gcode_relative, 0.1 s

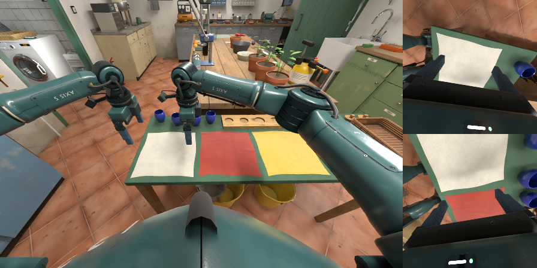R 492 46 938, -1 0 -100, 100 2 -1, 110. L 489 255 943, 0 -1 -100, 100 1 0, 110. Base. Head 0 45. Camera 111 0 1297, 71 0 -71, 0 -100 0

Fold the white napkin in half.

G4 P0
